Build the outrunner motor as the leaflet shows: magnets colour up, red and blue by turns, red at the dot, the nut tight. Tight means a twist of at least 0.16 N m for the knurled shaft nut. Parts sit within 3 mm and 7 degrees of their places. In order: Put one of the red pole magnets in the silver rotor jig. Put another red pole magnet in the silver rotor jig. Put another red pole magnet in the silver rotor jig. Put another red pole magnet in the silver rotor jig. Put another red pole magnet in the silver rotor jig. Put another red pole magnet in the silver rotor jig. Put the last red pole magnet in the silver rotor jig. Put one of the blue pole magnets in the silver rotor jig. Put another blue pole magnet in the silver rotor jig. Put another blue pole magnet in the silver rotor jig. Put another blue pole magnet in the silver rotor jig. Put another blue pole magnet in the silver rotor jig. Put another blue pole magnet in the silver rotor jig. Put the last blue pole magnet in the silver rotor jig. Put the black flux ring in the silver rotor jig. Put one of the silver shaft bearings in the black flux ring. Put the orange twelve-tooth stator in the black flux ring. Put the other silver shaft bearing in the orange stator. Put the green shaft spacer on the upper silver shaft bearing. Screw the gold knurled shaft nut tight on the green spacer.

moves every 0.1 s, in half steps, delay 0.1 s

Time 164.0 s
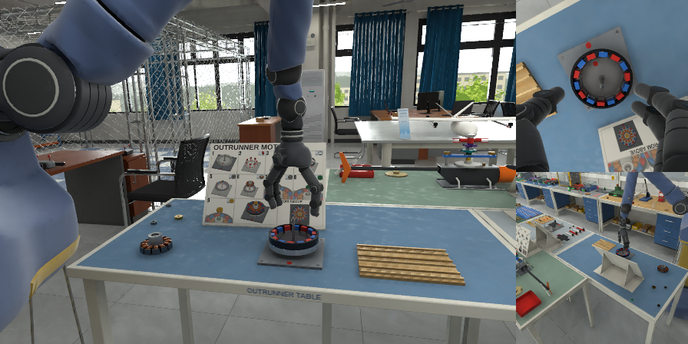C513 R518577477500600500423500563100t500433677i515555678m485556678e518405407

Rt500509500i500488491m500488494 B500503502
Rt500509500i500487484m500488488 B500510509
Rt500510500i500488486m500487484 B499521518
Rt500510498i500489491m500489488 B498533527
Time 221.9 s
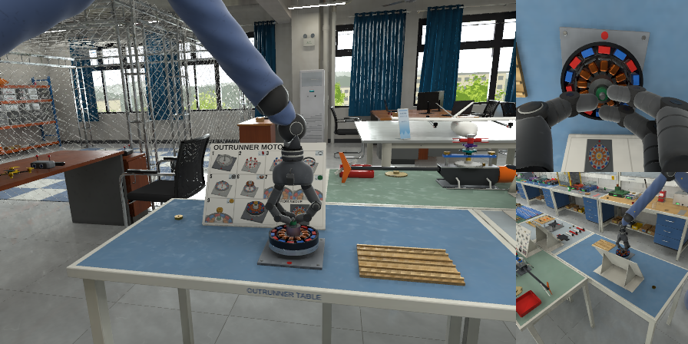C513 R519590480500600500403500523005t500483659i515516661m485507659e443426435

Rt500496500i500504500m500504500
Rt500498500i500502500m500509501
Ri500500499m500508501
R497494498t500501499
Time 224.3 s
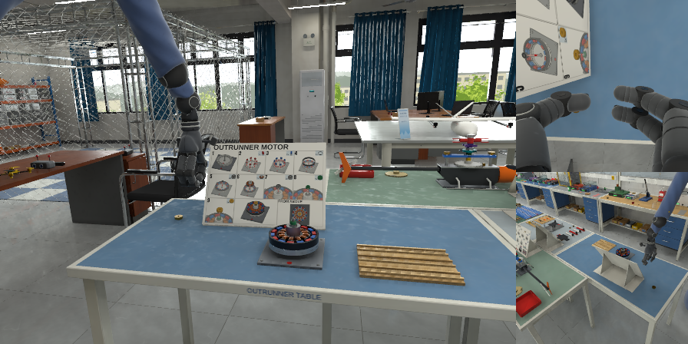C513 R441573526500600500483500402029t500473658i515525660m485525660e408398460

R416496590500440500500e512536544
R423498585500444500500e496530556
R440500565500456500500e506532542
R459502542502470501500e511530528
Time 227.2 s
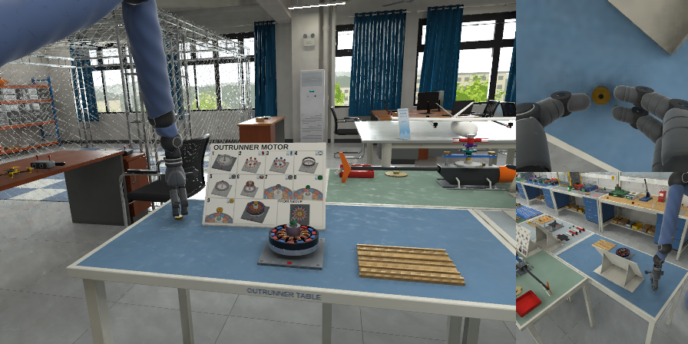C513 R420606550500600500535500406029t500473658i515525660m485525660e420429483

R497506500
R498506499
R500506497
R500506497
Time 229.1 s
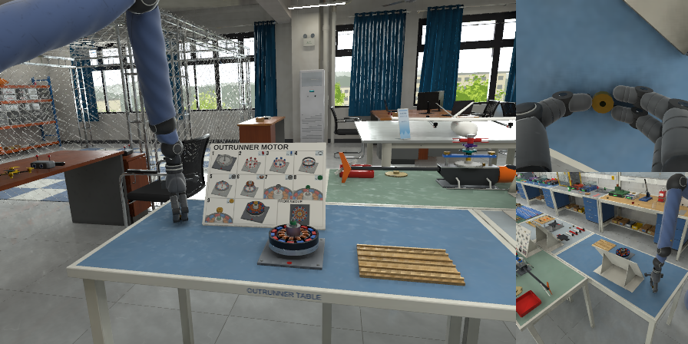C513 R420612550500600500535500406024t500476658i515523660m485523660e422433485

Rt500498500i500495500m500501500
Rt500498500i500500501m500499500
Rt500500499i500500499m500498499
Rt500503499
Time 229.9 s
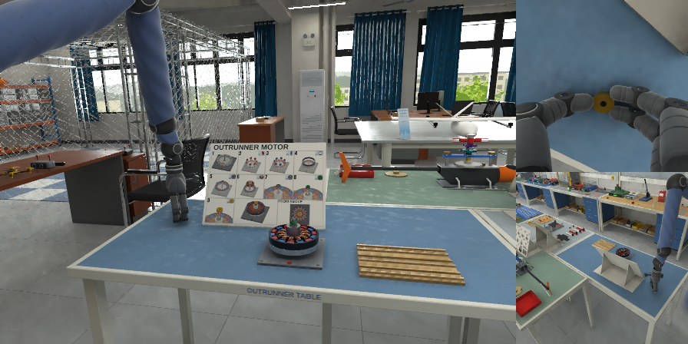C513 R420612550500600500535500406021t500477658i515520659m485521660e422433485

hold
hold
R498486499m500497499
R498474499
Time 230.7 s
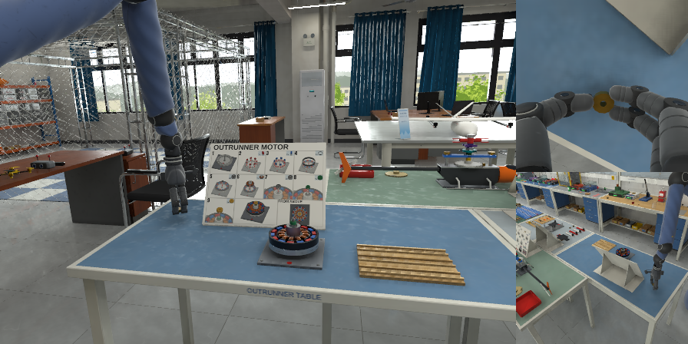C513 R420602550500600500535500406020t500477658i515519660m485521660e420426481

R505406494499498502500m500497499e478446469
R513414482499496502500t500503499e479448465
R534436458500492500500i500497499
R555462431500486500500
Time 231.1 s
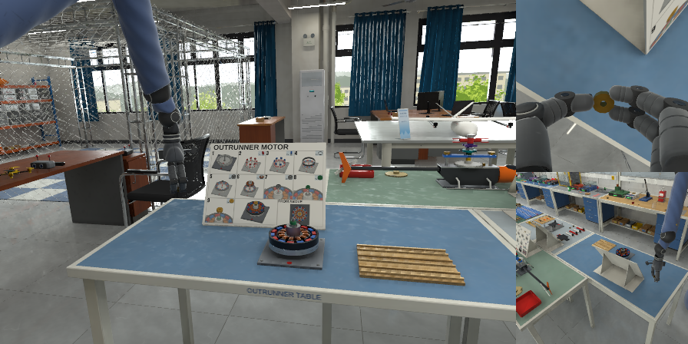C513 R421583548500600500536500407019t500478658i515519660m485521660e415412472

R572482412499482502500
R580492405497480500500
R584496403498478499500
R584498406500478500500e510490470
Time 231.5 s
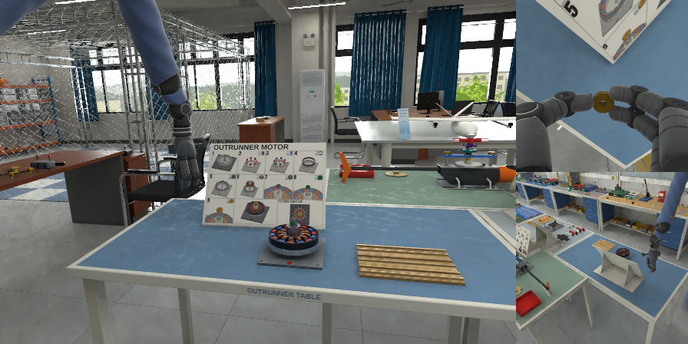C513 R436578532500600500547500412019t500478658i515518660m485520660e416405459

R588498408500478500500e511496475
R591496413498480499500
R595496418498480499500
R597496422498478499500
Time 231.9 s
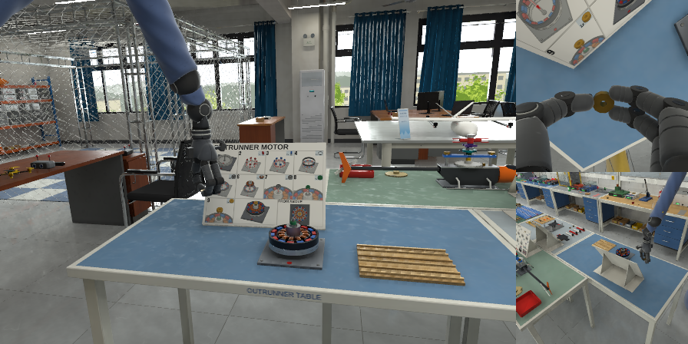C513 R455578512500600500561500421019t500478658i515518660m485520660e417402452

R602496426500478497500
R604498430501480498500
R607496435500480500500
R609496439498478499500
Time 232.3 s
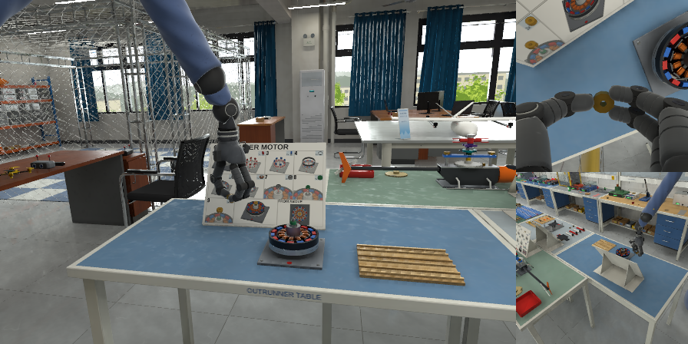C513 R477578497500600500573500431019t500478658i515518660m485520660e421403447

R611496443500478497500
R613498444501480498500
R610508449501482498500
R600524455498482499500
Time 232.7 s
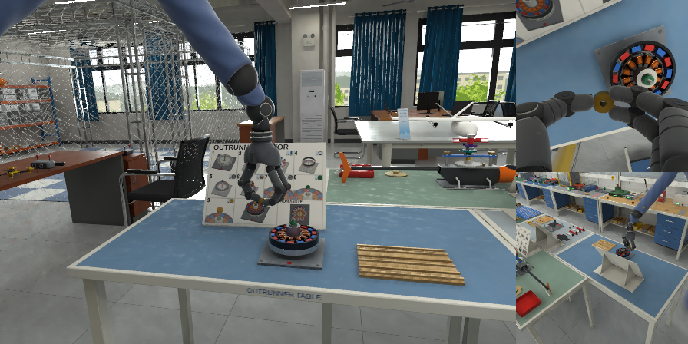C513 R501578485500600500583500444019t500478658i515518660m485520660e427409446

R570528469498486499500
R539524484500492497500
R514512491
R501502496
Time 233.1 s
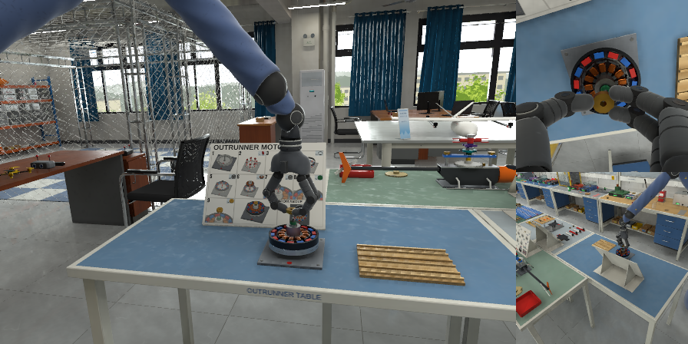C513 R518584478499600499588500453019t500478658i515518660m485520660e434419448

R498496499501500498500
R497496500
hold
hold
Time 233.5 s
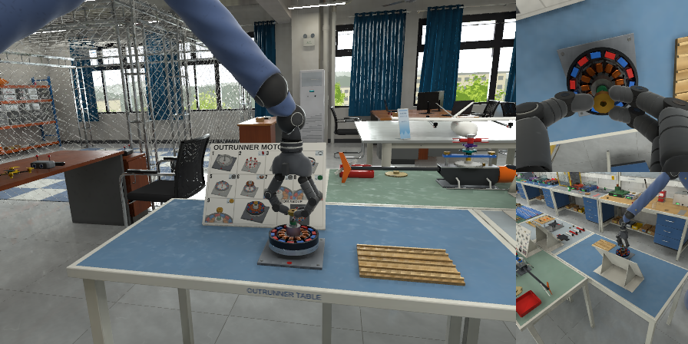C513 R518584477500600500588500453019t500478658i515518660m485520660e435420448

hold
R497496500
hold
hold
hold
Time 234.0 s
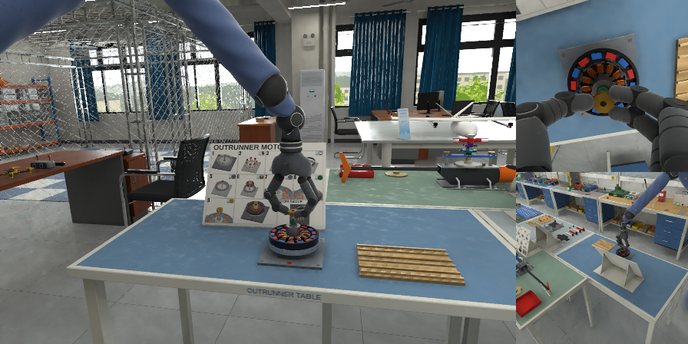C513 R518584478500600500588500453019t500478658i515518660m485520660e434420448

hold
R500498500
R500502500
R498504499
R498506499
R498506499
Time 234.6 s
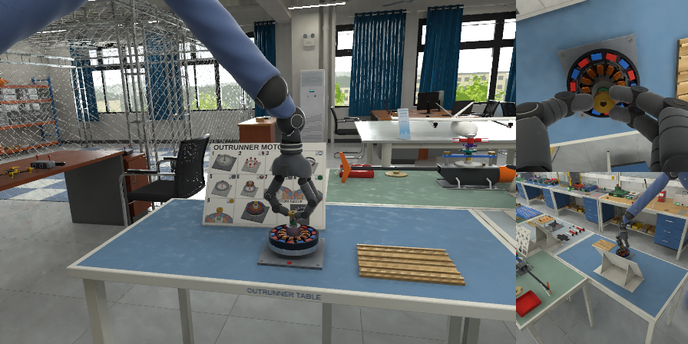C513 R518586478500600500588500453019t500478658i515518660m485520660e435421448

R498506499
R498506499
R498506499
hold
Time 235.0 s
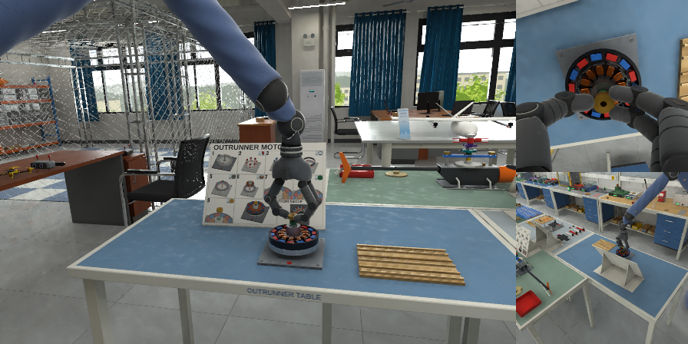C513 R518588478500600500588500453019t500478658i515518660m485520660e436422449

hold
R499500502502546501500t500504499i500497499
R499500502502592501500m500496499
R500500500500610500500
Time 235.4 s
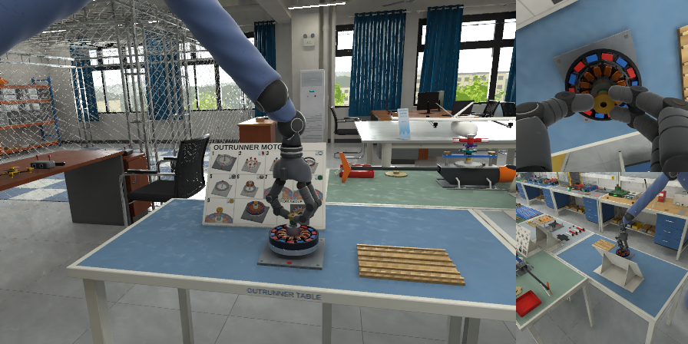C513 R518588478500600500582500442018t500478658i515518659m485520660e437422446

R500500500498612499500e534528443
R499500502500612500500
R499500502500612500500
R499500502500612500500
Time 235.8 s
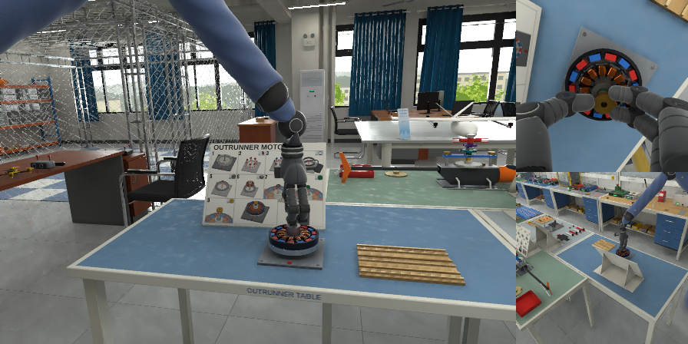C513 R519588478500600501503501400018t500479658i515518659m485521660e442425432

R498500503498612499500
R499500502498612499500
R499500502500612500500
R499500502500612500500
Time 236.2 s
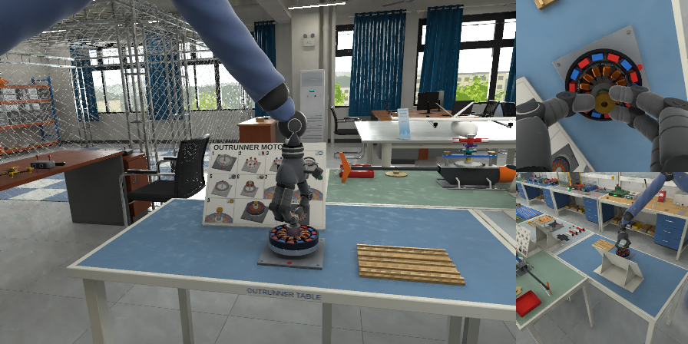C513 R519588478500600501428501430018t500479658i515518659m485521660e447429421

R498500503499612502500e532556464
R498500503499612502500
R498502503498612499500
R498500503498612499500
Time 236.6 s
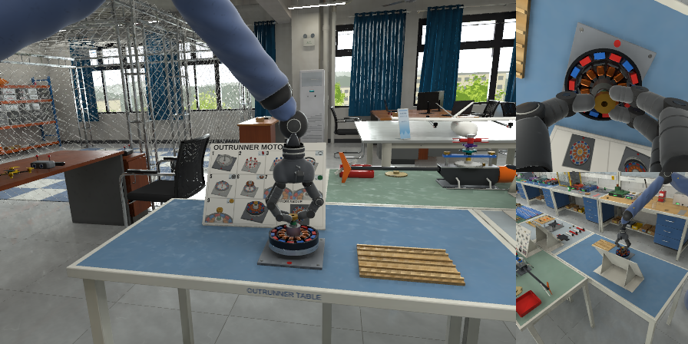C513 R519588477500600501400500506018t500480658i515519659m485520660e452437409

R496500505500612500500
R496500505499610502500
R498500503499608502500
R496500505497606500500e521560485
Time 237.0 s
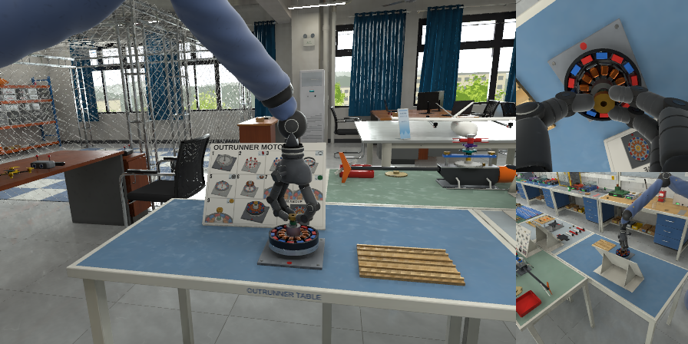C513 R519588477500600501436499577017t500479658i515518659m485519660e456446400

R496500505498606499500
R498500506500606500500
R496500505499606502500
R496500505499606502500
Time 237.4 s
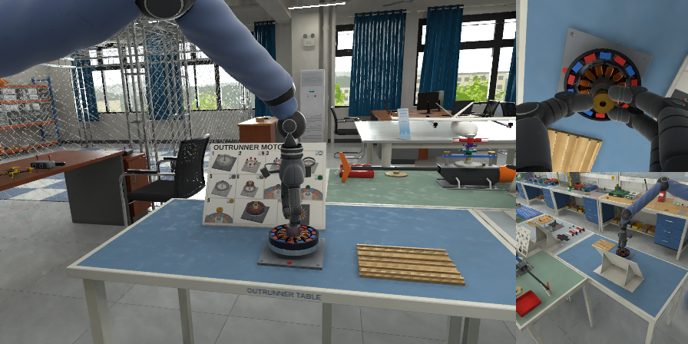C513 R519588477500600501509499600018t500478658i515517659m485519660e459456393

R496500505498604499500
R496500505498602499500
R496500505500602500500
R496500505500602500500e512552501
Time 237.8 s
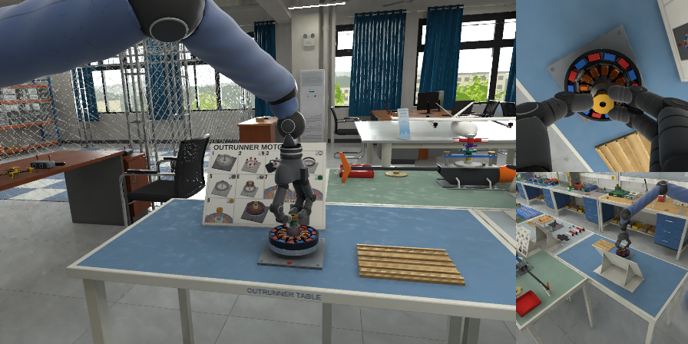C513 R518588477500600500575499566018t500478658i515517659m485519660e461465389

R496500505500602500500
R496500505500592500500t500503499m500499500
R496500505499558502500t500501500i500499500
R498500503497520500500t500499500i500501500m500501500e501492523
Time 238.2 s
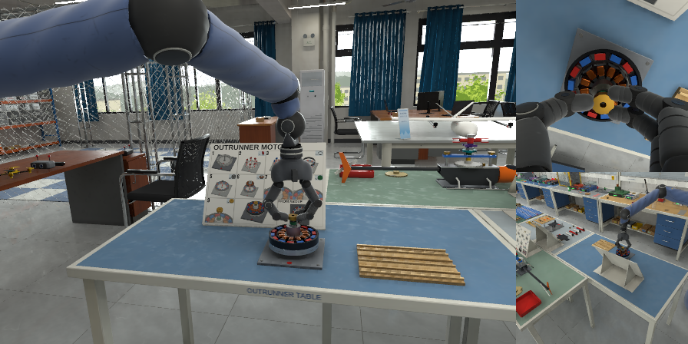C513 R518588477500600501600500503018t500478658i515517659m485519660e463473386

R496500502498482499500t500497500i500503500m500502500e497468530
R496500502500458500500t500497500i500504500m500503500
R497498500500448500500
R498496499500444500500t500499500
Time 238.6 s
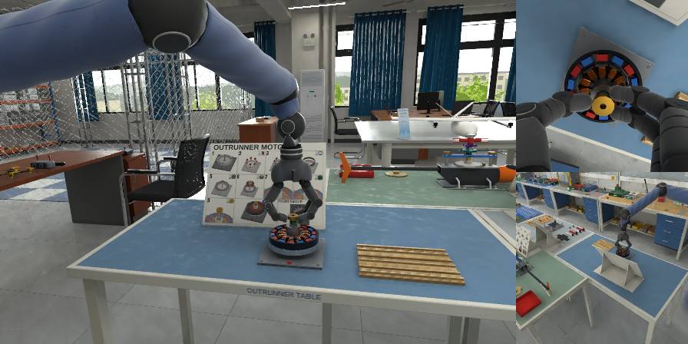C513 R518588478500600500598500518024t500475659i515520659m485522660e462469389

R497496498500428500500
R498496496500412500500
R500496497500400500500t500501500i500502500
R501496498500396500500
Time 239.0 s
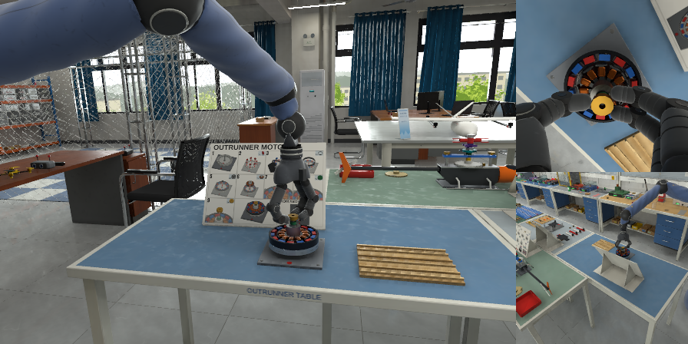C513 R518588477500600500572500569025t500474659i515521659m485523660e461462391

R500498500500396500500
R500498500502394501500
R500496500502394501500
R500496500500394500500
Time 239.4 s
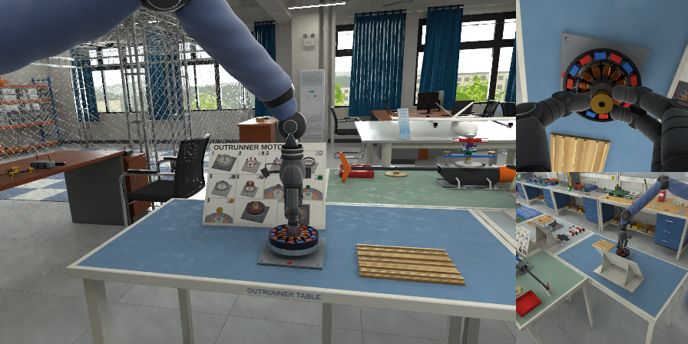C513 R519588477500600500502500600026t500475659i515523659m485523660e458452397

R499496502500394500500e492474541
R499496502502392501500
R499498502502390501500
R500498500501390498500
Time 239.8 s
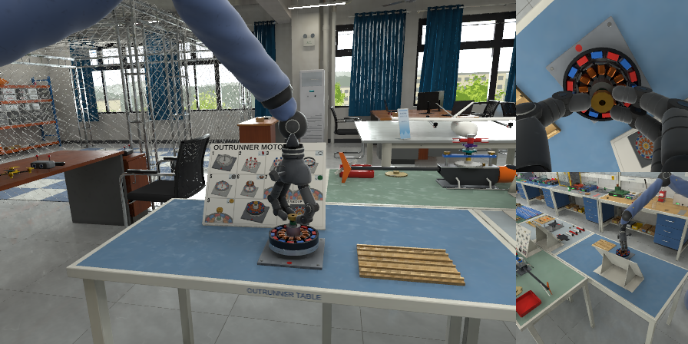C513 R519588478499600500429500571025t500475659i515523659m485523660e455444404

R499496502501390498500
R499494502500390500500
R497496500500390500500
R497498500502390501500i500499500
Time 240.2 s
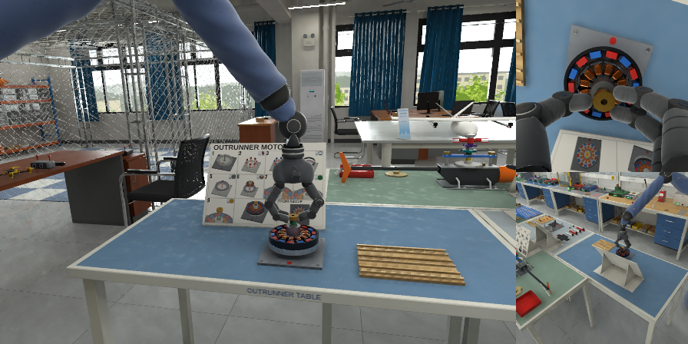C513 R519588478500600499400500496026t500475659i515524660m485523660e451435414

R497496500502388501500
R497496500502388501500
R497496500503390500500
R498496499503390500500
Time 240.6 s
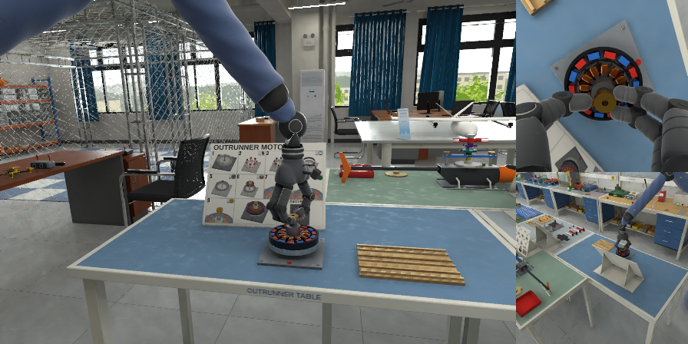C513 R519588478500600500436499423026t500475659i515524660m485523660e446428426

R497496498500390500500
R497496498500390500500i500498499
R497498498502390501500e487506555
R497498498502390501500
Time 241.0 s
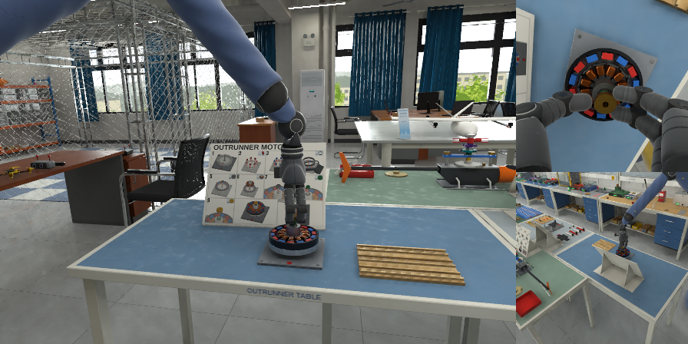C513 R518588479500600499503499400026t500475659i515523660m485523660e440424439

R498496496502390501500t500505500i500496501
R498496496502388501500
R497496498501410498500i500501501
R497496498501454498500t500500499i500501499
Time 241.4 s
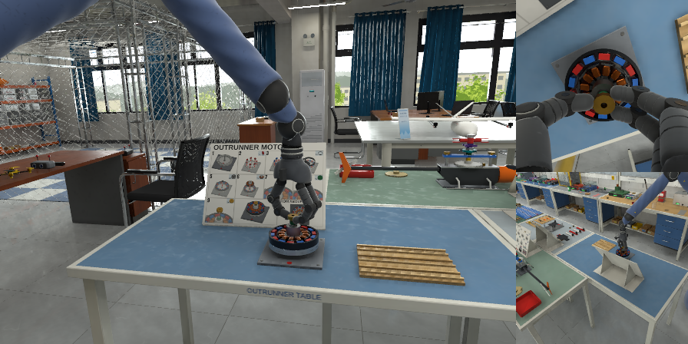C513 R518589478500600500581500441020t500478659i515520660m485523660e435423452

R500496497t500501498i500499499m500497499
R501496496502500501500t500502498m500496499
R500496497t500501499m500498499
R498496499500522500500
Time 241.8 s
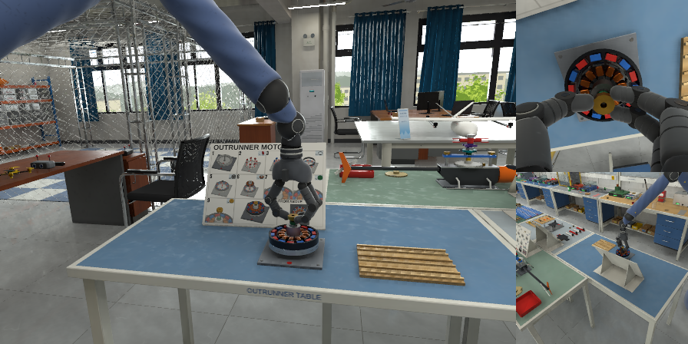C513 R518589478500600500587500451020t500478658i515520659m485522660e434423455

R500496500500564500500m500499500
R500496500500598500500t500502500m500498500
R500498500500610500500i500499500e536518437
R500498500500610500500t500503499m500497499
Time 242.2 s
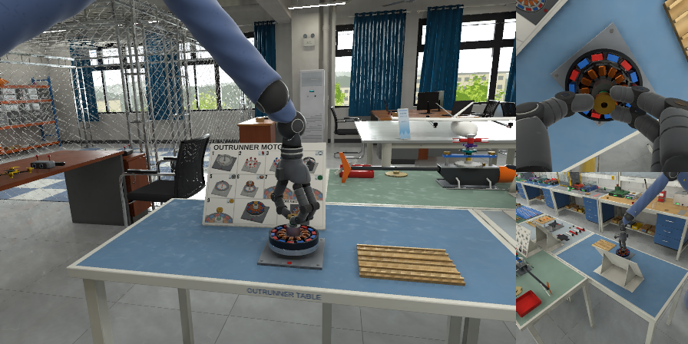C513 R518588478500600500552500414020t500478658i515519659m485522660e436423448

R500498500500610500500i500498499
R500498500498612499500i500497499m500496499
R497498500498612499500t500503499
R497498500500610500500m500496498
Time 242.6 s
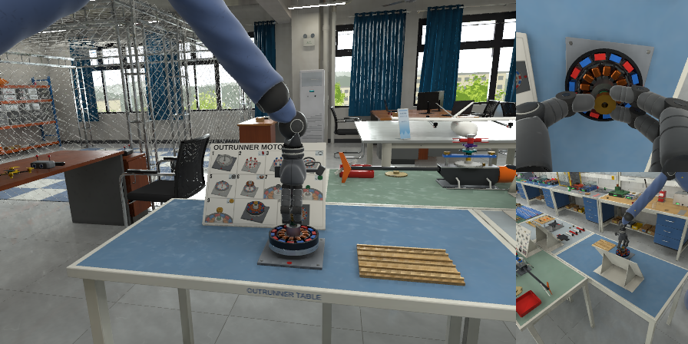C513 R519588478500600500471500404019t500479658i515519659m485522660e442425434

R497498500500610500500
R497500500498610499500
R499498502498610499500
R498498503498610499500m500497499
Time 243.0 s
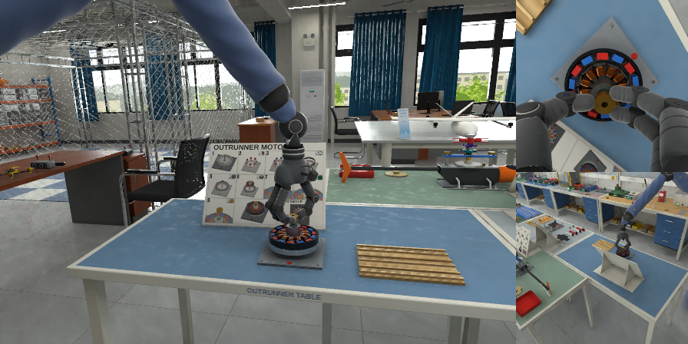C513 R519588478500600501415500447018t500479658i515519659m485521660e447429422

R498500503500612500500e531554458
R498500503500612500500
R498498503499610502500
R498498503497610500500
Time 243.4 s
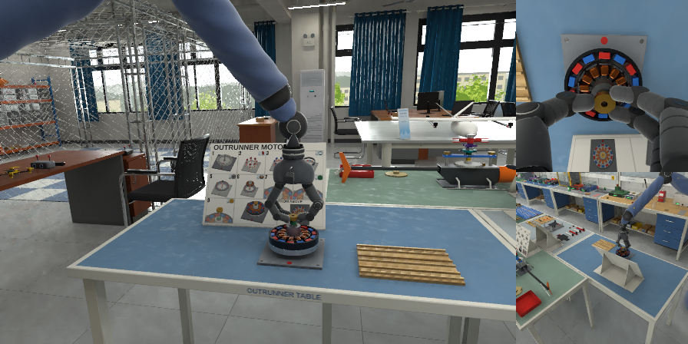C513 R519588477500600501407500537018t500479658i515519659m485520659e452437410

R496500505498610499500
R496498505498610499500
R498498503500608500500
R496500505499606502500
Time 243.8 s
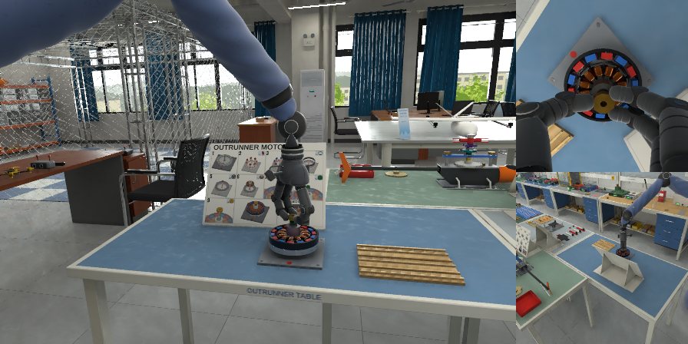C513 R519588477500600501463499593018t500478658i515518659m485519659e456446401

R496498505497606500500
R498500506498606499500
R496500505498604499500e517558487
R496498505500604500500
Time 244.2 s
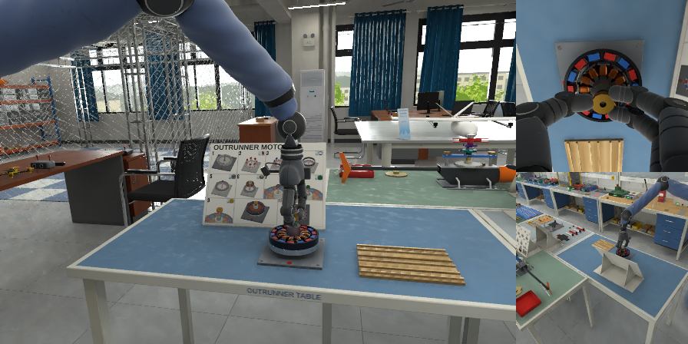C513 R518588477500600500531500595018t500478658i515518659m485519659e459455394

R498498506500604500500
R498498506500602500500
R498498506498600499500
R498498506498598499500m500499500
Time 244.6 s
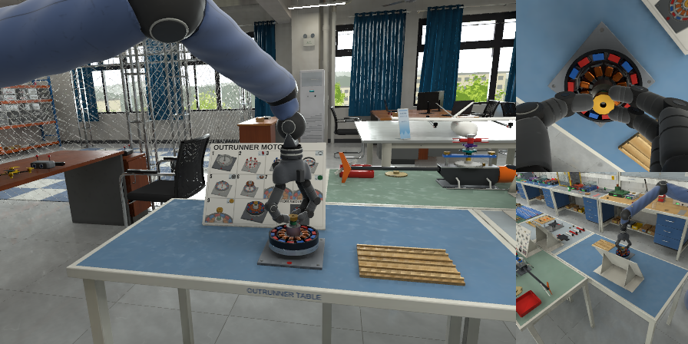C513 R518588477500600501593500537018t500478658i515518659m485519659e461465389

R496498505498572499500t500502500i500499500m500499500
R498498503500534500500t500499500i500501500m500500499
R498498503500480500500t500498500i500502500m500501500
R499498502500430500500t500497500i500503500m500503500
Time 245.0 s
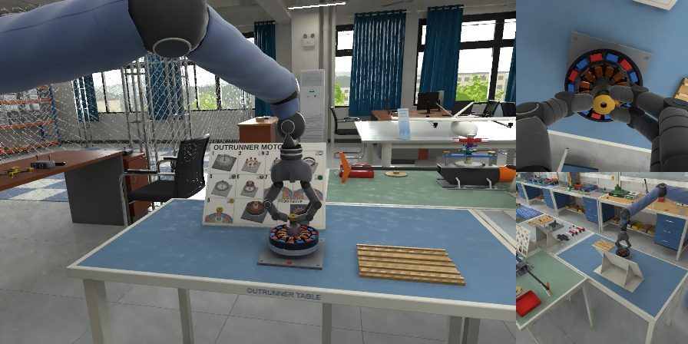C513 R518589477500600501600500497020t500477659i515519659m485520659e462470388

R499498502500404500500m500502500e497474530
R498498499500398500500
R500496497500398500500t500499500
R500496497500396500500
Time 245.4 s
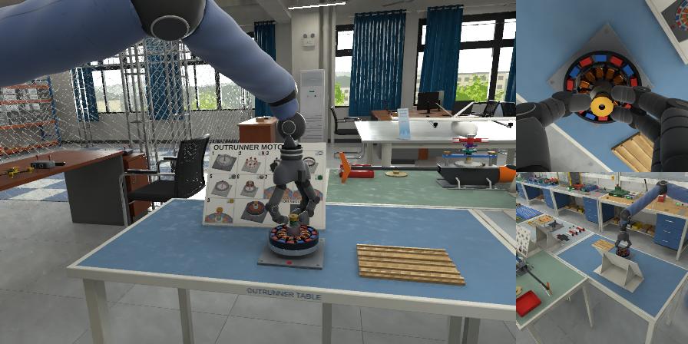C513 R518589478500600500578500562025t500475659i515521659m485522659e461464391

R501496498500396500500
R501498498501394498500
R500496500501394498500
R500496500500394500500t500501499e492470538
